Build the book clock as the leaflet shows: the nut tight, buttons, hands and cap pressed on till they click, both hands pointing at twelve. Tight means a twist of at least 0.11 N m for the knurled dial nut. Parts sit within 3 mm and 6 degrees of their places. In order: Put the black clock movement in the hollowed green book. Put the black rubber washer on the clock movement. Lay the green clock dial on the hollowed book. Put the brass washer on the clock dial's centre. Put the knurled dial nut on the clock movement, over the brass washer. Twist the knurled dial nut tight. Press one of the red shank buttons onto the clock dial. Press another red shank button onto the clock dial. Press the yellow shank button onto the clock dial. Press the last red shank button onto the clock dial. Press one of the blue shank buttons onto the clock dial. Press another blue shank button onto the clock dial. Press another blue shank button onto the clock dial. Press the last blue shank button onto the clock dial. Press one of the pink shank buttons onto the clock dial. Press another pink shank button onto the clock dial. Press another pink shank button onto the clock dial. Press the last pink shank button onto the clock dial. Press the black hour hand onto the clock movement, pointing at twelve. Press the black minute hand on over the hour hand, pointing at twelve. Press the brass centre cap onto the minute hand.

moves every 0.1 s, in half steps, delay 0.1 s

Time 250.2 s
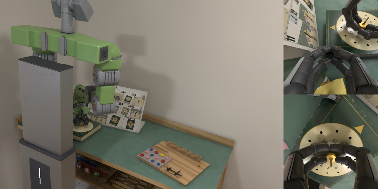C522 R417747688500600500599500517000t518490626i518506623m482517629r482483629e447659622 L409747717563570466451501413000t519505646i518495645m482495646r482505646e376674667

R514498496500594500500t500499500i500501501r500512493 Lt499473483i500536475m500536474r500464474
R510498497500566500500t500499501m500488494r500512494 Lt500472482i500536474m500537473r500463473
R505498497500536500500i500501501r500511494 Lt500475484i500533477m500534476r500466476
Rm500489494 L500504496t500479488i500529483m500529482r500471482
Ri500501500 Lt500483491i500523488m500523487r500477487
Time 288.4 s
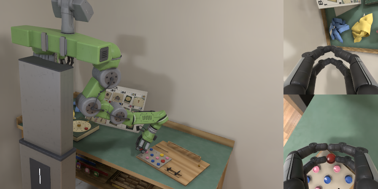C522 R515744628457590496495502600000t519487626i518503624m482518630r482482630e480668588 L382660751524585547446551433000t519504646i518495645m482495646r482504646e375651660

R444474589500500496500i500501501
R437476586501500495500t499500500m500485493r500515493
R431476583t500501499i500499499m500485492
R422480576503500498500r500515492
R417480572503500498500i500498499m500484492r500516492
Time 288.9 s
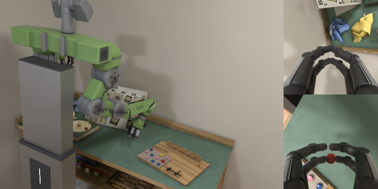C522 R499737651462592495494503600002t518486626i518504625m482518630r482482630e477665593 L382660751524585546446551433000t519504646i518495645m482495646r482504646e375651660

R411484565m500484491
R407484560503500501500
R403486553
R402486547504500500500
R398488540504500502500i500501501m500484492
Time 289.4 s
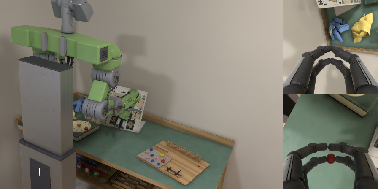C522 R477734666464593496494502600000t519486626i518503624m482518630r482482630e473663597 L381660751524585546446551433000t519504646i518495645m482495646r482504646e375651660

R396490532i500501500
R393492524503498505500i500501500r500515492
R391492520m500485492
R391494512503500505500
R389496505503500505500
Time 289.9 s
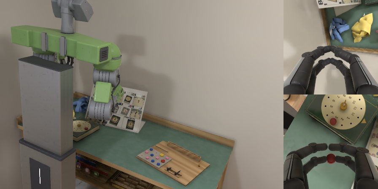C522 R449732675463593497493500600001t519486626i518504624m482518630r482482630e468662600 L381660751524585546446551433000t519504646i518495645m482495646r482504646e375651660

R390500498501498506500
R391502493500498507500
R391508485500500507500
R394514479500500507500m500484492 L501498497
R404522476500498507500
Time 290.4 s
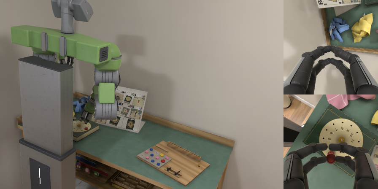C522 R417733674459591496492500600001t519486626i518504624m482518630r482482630e460664602 L381660751524585546446551433000t519504646i518495645m482495646r482504646e375651660

R420530475500498507500
R444534480
R469534486500500504500
R487522494
hold
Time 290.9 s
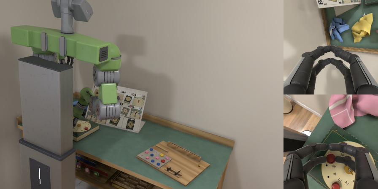C522 R401740669456589495490501600001t519486626i518504624m482518630r482482630e457667602 L381660751524585546446551433000t519504646i518495645m482495646r482504646e375651660

hold
hold
R501506497
R501514497
R502518496
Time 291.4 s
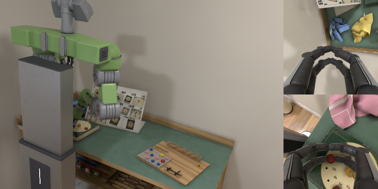C522 R401742669455589495490500600001t519486626i518504624m482518630r482482630e457668603 L381660751524585546446551433000t519504646i518495645m482495646r482504646e375651660

R501516497
R501516497
R501516497
Rm500485492
Ri500499500r500517493
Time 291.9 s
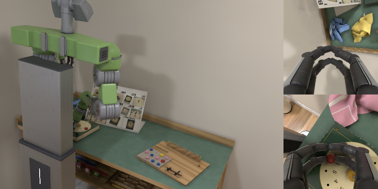C522 R401745669455589496490500600001t519486626i518504624m482517629r482482630e457669603 L381660751524585546446551433000t519504646i518495645m482495646r482504646e375651660

Rt500501500i500499499m500484492r500517492
Ri500498499r500518492
hold
Ri500499500
Ri500501500r500517492
R502506496t500496502i500506503m500490495r500511495
R502504496t500490505i500517506m500501500r500500499
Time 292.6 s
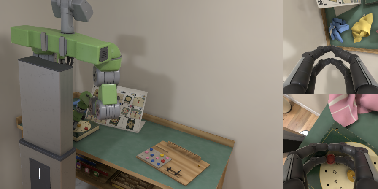C522 R400745669455589496491500600000t519487626i518502623m482517629r482482629e457669603 L381660751524585546446551433000t519504646i518495645m482495646r482504646e375651660

R502502496t500486505i500523506m500509501r500492501
R502498496i500519505m500511502r500491502
R501496495i500511502m500511502r500490502
R501490495m500509502r500492502
R505468497m500507501
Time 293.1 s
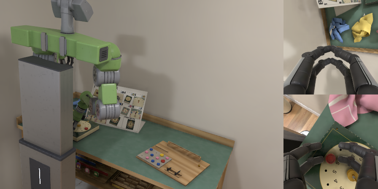C522 R401745669455589495490500600038t519472631i518526631m482527630r482473630e457668603 L381660751524585546446551433000t519504646i518495645m482495646r482504646e375651660

R514446503t500500499m500501500r500499500
R543440509499498498500m500498500r500502500
R575444516m500496500r500503500
R599458518499496498500
R608470517501496497500
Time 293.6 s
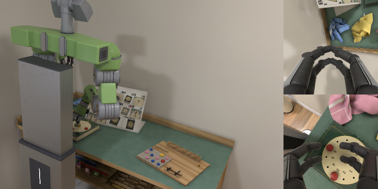C522 R412732672455589495490500599039t519472631i518527631m482528631r482472631e461663601 L381660751524585546446551433000t519504646i518495645m482495646r482504646e375651660

R610478514501496497500
R613482510501496497500
R614486504500494496500
R614490500500494496500
R616494496500496496500
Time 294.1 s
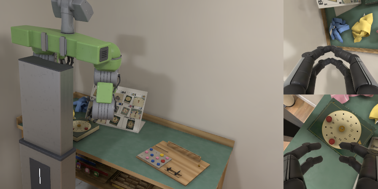C522 R441727675457590494486500599039t519472630i518527631m482527631r482472631e468660602 L381660751524585546446551433000t519504646i518495645m482495646r482504646e375651660

R616496492500496496500
R615496485500494496500
R614498481
R613502475500496496500
R612504469500494496500
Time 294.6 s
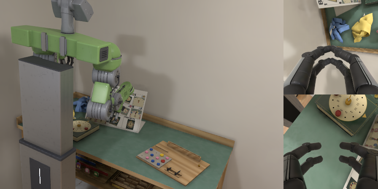C522 R468726673459591493482500598039t519472630i518527631m482527631r482472631e473659603 L381660751524585546446551433000t519504646i518495645m482495646r482504646e375651660

R610506462500494496500
R608506459500496496500
R605508454501496495500
R604510448501496495500
R601514442500494496500
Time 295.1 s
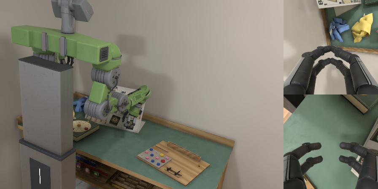C522 R500728662462592492478500598039t519472630i518527631m482527631r482472631e483660602 L381660751524585546446551433000t519504646i518495645m482495646r482504646e375651660

R599514439
R596516434501496497500
R592520431500496496500
R588522429500494496500
R586524426501494495500
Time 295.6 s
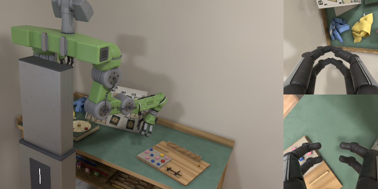C522 R525732646464593491474500597039t519472630i518527631m482527631r482472631e492663600 L382660751524585546446551433000t519504646i518495645m482495646r482504646e375651660

R581528421
R577534422500496496500
R568540427
R556544437500496496500
R538544454
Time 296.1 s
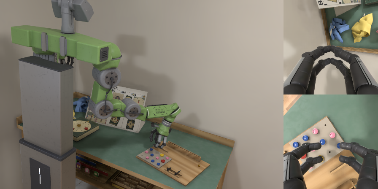C522 R545741626466593490471499596039t519472630i518527631m482527631r482472631e500668596 L382660751524585546446551433000t519504646i518495645m482495646r482504646e375651660

R523540472
R511524487
R502508496
R499500498
hold
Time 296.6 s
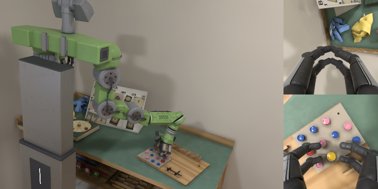C522 R549748622467594490470500595039t519472630i518527631m482527631r482472631e502671596 L382660751524585546446551433000t519504646i518495645m482495646r482504646e375651660

hold
hold
R500510500t500505500i500494500m500494500r500506500
R500522500t500510500i500489500m500488500r500512500
R500520500t500510500i500488500m500488500r500513500
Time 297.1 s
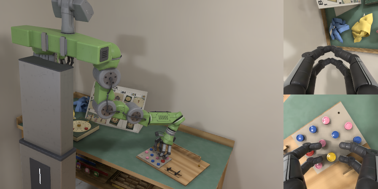C522 R549750622467594490470500595033t519475631i518524631m482524631r482475631e502671596 L382660751524585546446551433000t519504646i518495645m482495646r482504646e375651660

R502510499t500508500i500495500m500494499r500506499
R499504498t500503500i500498500m500499499r500502499
Rt500497498i500494496m500492495r500508495
Rt500502495i500485490m500482490r500518490
Rt500510492i500478485m500474484r500526484
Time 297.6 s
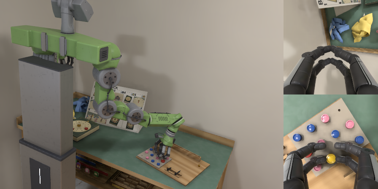C522 R549752622468594490470500595011t519483628i518510627m482518630r482483630e503672596 L381660751524585546446551433000t519504646i518495645m482495646r482504646e375651660

Rt500511493i500482488m500473482r500527482
Rt500506497i500491496m500473483r500526483
Rt500503499i500495499m500474484r500525484
R499498498i500496499m500475485r500524485
R499492498t499502499i500497499m500477487r500523487
R497484499t499501499i500499499m500479488r500521488
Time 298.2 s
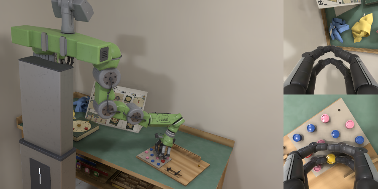C522 R549752622467594490470500595000t519488626i518501623m482518630r482483630e503672596 L382660751524585546446551433000t519504646i518495645m482495646r482504646e375651660

R487474505t500499500i500500501m500481490r500519490
R470470516t500498500i500502501m500483491r500517491
R442472532t500498501i500503502m500484492r500516492
R421478543i500503502m500485493r500515493
R406484549501498502500t500499501
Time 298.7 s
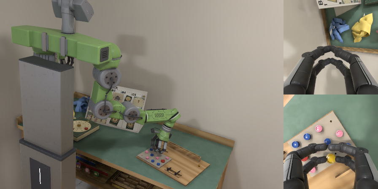C522 R539745628468594490470500595002t518486627i518503624m482518630r482483630e494670595 L382660751524585547446551433000t519504646i518495645m482495646r482504646e375651660

R402488554t500499500
R400490555i500501500r500514493
R402490554
R400490555501498502500r500515493
R400492555t500501500i500499499m500484492r500516492
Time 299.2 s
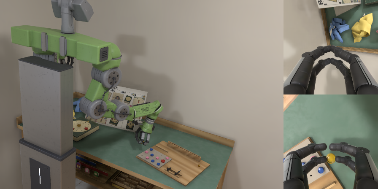C522 R513742643469594489468500595004t518485627i518505625m482518630r482483630e481668594 L381660751524585546446551433000t519504646i518495645m482495646r482504646e375651660

R400494555t500501499i500498499m500483491r500517491
R400494555t500501499i500498499
R400492555
R400494555500498504500
R400494555r500516491
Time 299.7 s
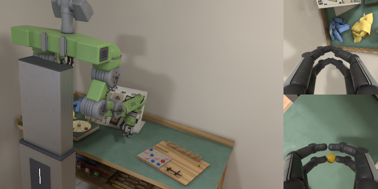C522 R486741657468594488467501595001t518486626i518503624m482518630r482483630e474666596 L381660751524585546446551433000t519504646i518495645m482495646r482504646e375651660

R400494555i500501500
R400496555t500500501m500484492
R400496555503500501500r500516492
R400496555
R401496557501498502500
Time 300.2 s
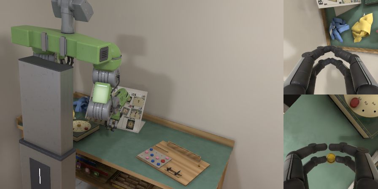C522 R460740672469594488467501594002t518486627i518504624m482518630r482483630e470665604 L381660751524585547446551433000t519504646i518495645m482495646r482504646e375651660

R401498557t500499500i500501501r500515492
R400498555m500485492
R400498555
R402500554
R408502552503500501500t500501500i500499500m500484492r500516492
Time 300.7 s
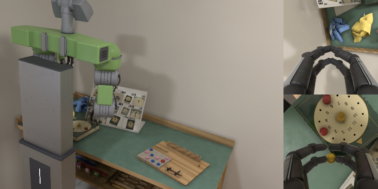C522 R436740686468594487466501594004t518485627i518505625m482518630r482483630e464663617 L381660751524585547446551433000t519504646i518495645m482495646r482504646e375651660

R416504547i500499499r500516491
R434506537
R454508525
R477506512r500516492
hold
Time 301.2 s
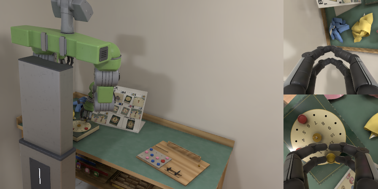C522 R419742696469594487465501594002t518486627i518504624m482518630r482483630e455661630 L381660751524585546446551433000t519504646i518495645m482495646r482504646e375651660

Rt500499500i500501501r500515492
R501498497501498502500
Rm500485492
hold
R501500497i500499500m500484492r500516492
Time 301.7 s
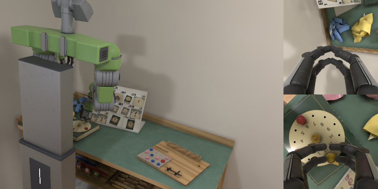C522 R418742696468594488465500594003t518485627i518504625m482518630r482483630e455661631 L381660751524585546446551433000t519504646i518495645m482495646r482504646e375651660

R501506497t500501500
R502512496i500499499
R502514496
R502516499
R501516497t500499500i500501500r500515492
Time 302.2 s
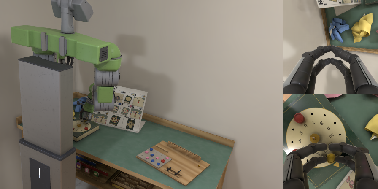C522 R418745696468594488465500594002t518486627i518503624m482518630r482483630e455662632 L381660751524585546446551433000t519504646i518495645m482495646r482504646e375651660

R501516497i500501501m500485492
hold
Rm500485493
R502510496t500502499i500498499m500483492r500518492
Ri500498498
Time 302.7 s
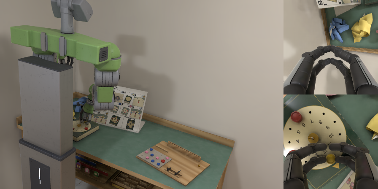C522 R418746696468594488465500594003t518485627i518504625m482517629r482482629e454662632 L381660751524585547446551433000t519504646i518495645m482495646r482504646e375651660

Ri500498498m500483491r500519491
Rm500483492
Rt500500501i500500501r500518492
R501506495t500496502i500506503m500489495r500512495
R501502495t500490504i500517506m500501499r500500499
Rt500487505i500523506m500509501r500492501
R500500496t500490504i500519505m500511502r500490502
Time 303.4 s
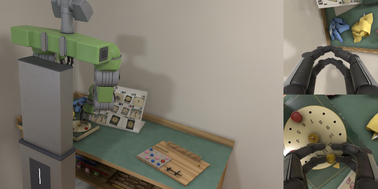C522 R418746696468594488465500594023t518477630i518516628m482519629r482480629e455662632 L381660751524585546446551433000t519504646i518495645m482495646r482504646e375651660

R500496496i500511502m500511502r500490502
R503492493t500498500m500509502r500491502
R514476492m500506501
R528460488t500500498m500501500r500499500
R557466478m500498500r500502500
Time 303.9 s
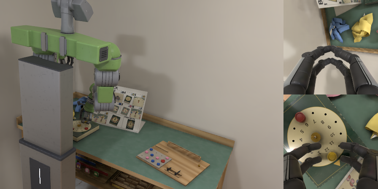C522 R421741695468594488465500594039t518472631i518527631m482531631r482469631e456661629 L381660751524585546446551433000t519504646i518495645m482495646r482504646e375651660

R586482468m500497500r500503500
R604492459498502501500
R607496457
R608500455m500499500
R605500454499500498500
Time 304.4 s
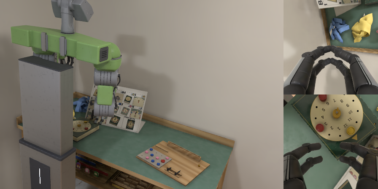C522 R446739686467594489466499594039t518472630i518527631m482528631r482472631e467663617 L382660751524585546446551433000t519504646i518495645m482495646r482504646e375651660

R603500450
R604502448499500498500
R605502445
R602504441
R600504441499502498500
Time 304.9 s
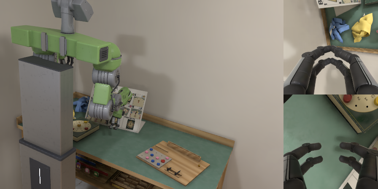C522 R473739672467594489466499594039t518472630i518527631m482527631r482472631e474663606 L381660751524585546446551433000t519504646i518495645m482495646r482504646e375651660

R598504437
R597504436
R596506434
R594506430
R593506429499500498500
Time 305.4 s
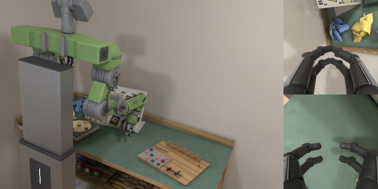C522 R496740658467594489467499595039t518472630i518527631m482527631r482472631e478664600 L381660751524585546446551433000t519504646i518495645m482495646r482504646e375651660

R590506428499502498500
R589508426
R588508422
R586508421
R583508420499500498500
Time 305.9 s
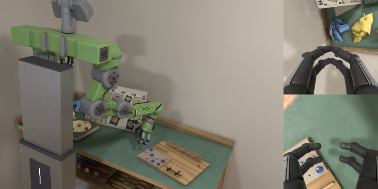C522 R522742637467594490468499595039t518472630i518527631m482527631r482472631e485665595 L381660751524585546446551433000t519504646i518495645m482495646r482504646e375651660

R581510417
R580510415499502498500
R577512415
R570512419
R563514426
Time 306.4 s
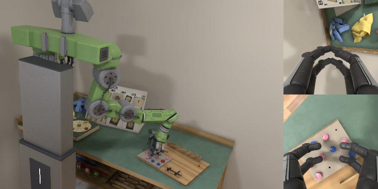C522 R542745616467594491470499595039t518472630i518527631m482527631r482472631e495668591 L382660751524585546446551433000t519504646i518495645m482495646r482504646e375651660

R549516441
R533516457
R516508476
hold
hold
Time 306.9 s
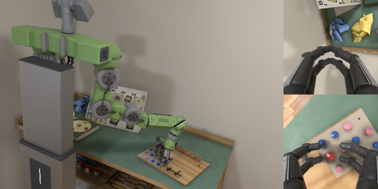C522 R550748606467594490470499595039t518472630i518527631m482527631r482472631e500669589 L382660751524585547446551433000t519504646i518495645m482495646r482504646e375651660

R499500498
hold
R499502498t500503501i500497500m500497500r500503500
R499512498t500508501i500492500m500491500r500509500
R499520498t500511500i500488500m500488500r500512500
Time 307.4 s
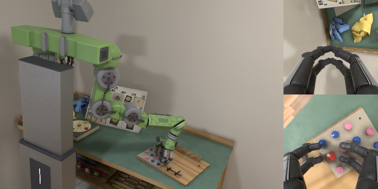C522 R550749606467594490469500595036t518474631i518526631m482526631r482474631e500669589 L382660751524585546446551433000t519504646i518495645m482495646r482504646e375651660

R499518498t500510500i500489500m500489500r500511500
R499510498t500507500i500495500m500495500r500505500
Rt500494499i500498498m500497498r500503498
R497506499t500498497i500491495m500488494r500512494
Rt500506493i500482488m500479487r500521487
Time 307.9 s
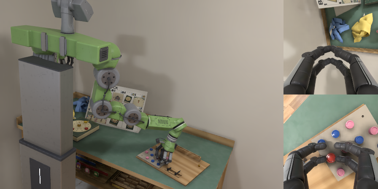C522 R550752606468594490469500595017t518482630i518515630m482518630r482482631e500671590 L381660751524585546446551433000t519504646i518495645m482495646r482504646e375651660

R499504498t500514491i500478485m500473482r500527482
Rt500510494i500486490
Rt500504499i500495498m500475484r500525484
Rt500503500i500496500m500476486r500524486
R499502498t500502500i500497499m500478487r500522487
R499496498t500500499i500499500m500480489r500520489
R499488498t500499500i500501500m500482491r500518491
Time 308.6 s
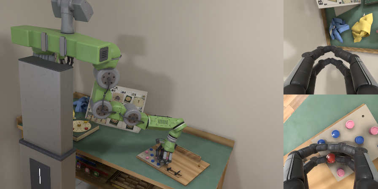C522 R550752606468594490469500595000t518488626i518501623m482517630r482483630e500671590 L381660751524585546446551433000t519504646i518495645m482495646r482504646e375651660

R499482498t500498500i500503501m500484492r500515492
R499482498t500498501i500504502m500486493r500514493
Rt500498501
hold
R499498498
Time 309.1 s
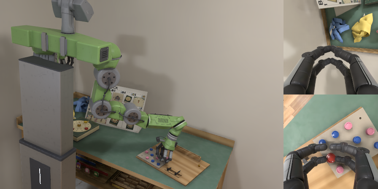C522 R550749606468594490469500595003t518485627i518505625m482517630r482483630e500669589 L382660751524585547446551433000t519504646i518495645m482495646r482504646e375651660

Ri500499499m500485492r500515492
R498494501t500501500
R489478513t500501499i500498499m500484491r500516491
R478458529
R462450553500502500500
R448452573
